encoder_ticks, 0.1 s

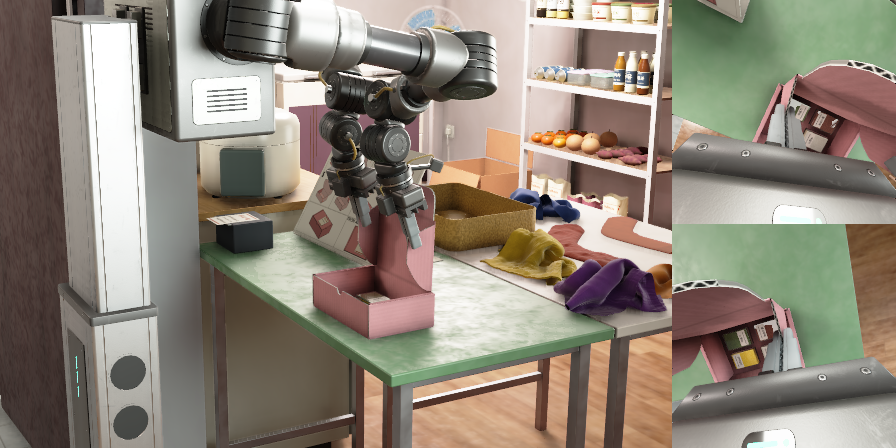R joints 80 6 -112 103 -73 -33 11, 476 -68 180, 31 -2 -95, -6 -100 0, 2. L joints 88 9 -124 108 -65 -30 22, 478 128 180, 31 8 -95, 22 -97 -1, 2. Torso joints 890. Base. Camera -597 -1702 707, 47 85 -24, 88 -48 0
2959,2122,775,3218,1215,1677,2169,2,3044,2152,636,3280,1311,1706,2295,2,890,0,0,2048

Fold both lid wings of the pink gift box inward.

3003,2016,704,3132,1206,1780,2430,0,3053,2240,615,3316,1438,1689,1971,0,891,0,0,2048
